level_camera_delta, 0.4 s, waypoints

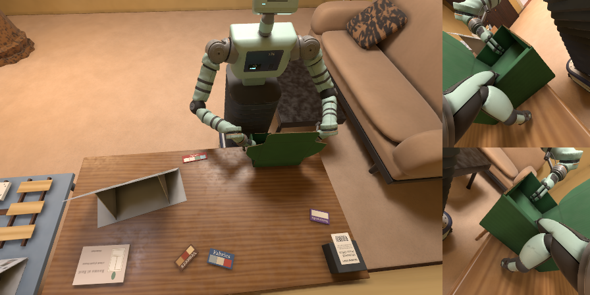R 175 982 617, 1 100 0, 100 -1 -4, 36, tips 13 15 104, 18 63 105, 3 64 106. L 459 979 632, -1 100 0, 99 1 16, 34, tips 13 -15 104, 18 -62 105, 4 -63 105. Base. Camera 1769, 1 84 54, 100 -2 0

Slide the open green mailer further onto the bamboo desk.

R487502466500498501485t500500499i499496500m501489498 L492505472500498499484t500500500i500505500m500510498 B500500500
